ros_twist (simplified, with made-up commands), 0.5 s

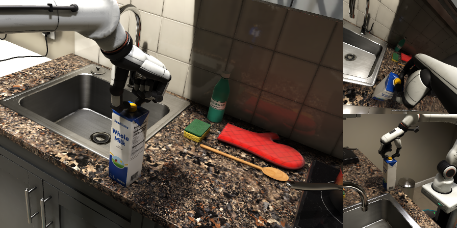R 493 -137 1140, 1 0 -100, 96 -29 1, 9, tips 25 44 156, 26 84 156, 9 64 89, -15 61 79, -31 60 72. Camera -108 -510 1560, 78 35 -51, 48 -86 15

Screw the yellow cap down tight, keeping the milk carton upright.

twist: {linear: {x: 0.000, y: 0.001, z: 0.003}, angular: {x: 0.00, y: 0.00, z: 0.00}}
gripper: {position: 0.012}
thumb: {thumb_x: -0.001, thumb_y: -0.031, thumb_z: 0.011}
index: {index_x: -0.003, index_y: 0.029, index_z: 0.010}
middle: {middle_x: 0.000, middle_y: 0.000, middle_z: 0.000}
ring: {ring_x: 0.000, ring_y: 0.000, ring_z: 0.000}
little: {little_x: 0.000, little_y: 0.000, little_z: 0.000}
